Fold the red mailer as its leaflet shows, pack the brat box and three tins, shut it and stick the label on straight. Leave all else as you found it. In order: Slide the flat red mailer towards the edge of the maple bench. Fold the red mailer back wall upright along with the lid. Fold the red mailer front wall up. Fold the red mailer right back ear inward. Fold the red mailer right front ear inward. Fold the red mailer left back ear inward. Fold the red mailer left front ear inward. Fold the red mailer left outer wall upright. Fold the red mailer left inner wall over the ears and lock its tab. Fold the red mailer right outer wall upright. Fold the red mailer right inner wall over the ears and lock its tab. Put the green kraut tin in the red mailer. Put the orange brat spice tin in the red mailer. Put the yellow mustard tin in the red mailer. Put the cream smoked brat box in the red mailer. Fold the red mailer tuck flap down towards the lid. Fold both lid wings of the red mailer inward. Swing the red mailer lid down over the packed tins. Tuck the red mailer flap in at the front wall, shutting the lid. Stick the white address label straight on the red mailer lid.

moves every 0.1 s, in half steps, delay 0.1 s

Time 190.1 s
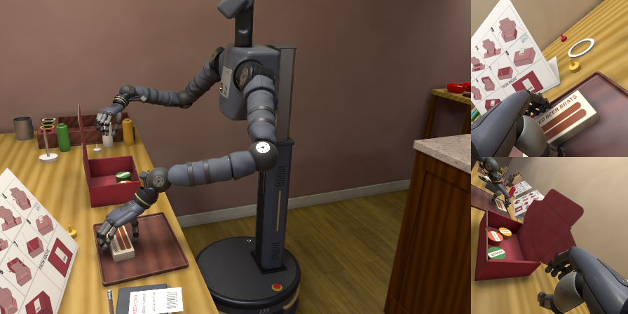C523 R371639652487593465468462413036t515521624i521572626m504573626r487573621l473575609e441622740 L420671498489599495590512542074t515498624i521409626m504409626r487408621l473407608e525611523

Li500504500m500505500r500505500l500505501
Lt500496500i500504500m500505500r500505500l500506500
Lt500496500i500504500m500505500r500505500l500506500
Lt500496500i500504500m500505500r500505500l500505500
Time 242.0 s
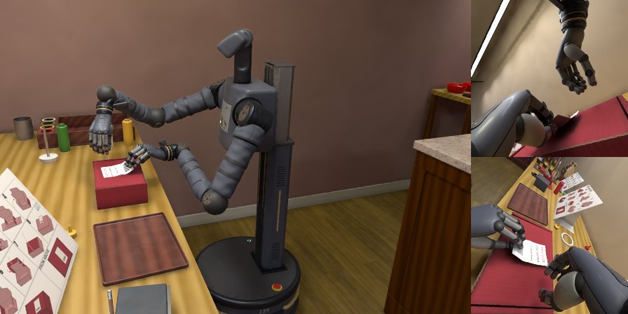C523 R380642610500600500500500400025t515527625i521567625m504567625r487567621l473570609e413633692 L404652597429551452536586537000t515458623i520448625m504446624r487446621l473448609e488672564

L500500500490508495500
L501500499492508497500
L500500500493508498500
L500500500496504498500t501490497r500502499
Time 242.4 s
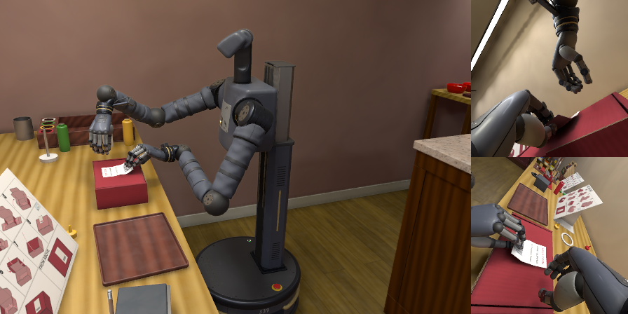C523 R380642610500600500500500400025t515527625i521567625m504567625r487567621l473570609e413633692 L404652597427550453541587529000t515458623i520448625m504446624r487446621l473448609e489671560

Lr500501500
hold
hold
R508502482 Li500510495
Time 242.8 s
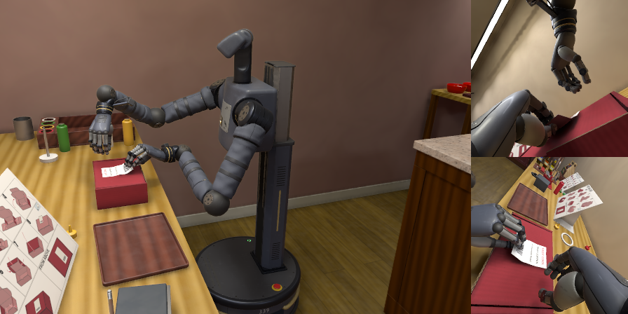C523 R380642610500600500500500400025t515527625i521567625m504567625r487567621l473570609e413633692 L404652597427550453541587528000t515458623i520448625m504446624r487447621l473448609e489671559

R517506461 L501500501
R526512439
R533518426501500501500 L500500500
R531526427
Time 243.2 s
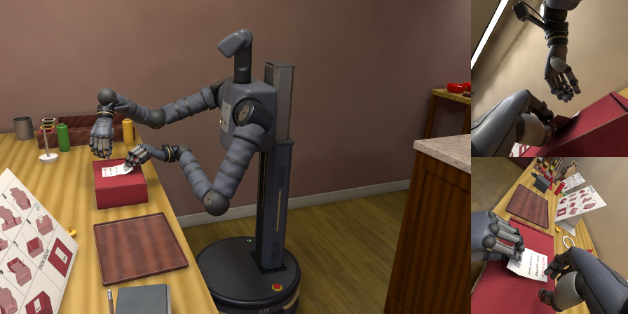C523 R384644600500600500500500400025t515527625i521567625m504567625r487567621l473570609e414633687 L404652597427550453541587528000t515458623i521448624m504446624r487447621l473448609e489671559

R525536441 Li499510496r501502499
R513540467
R505536490
R500532500
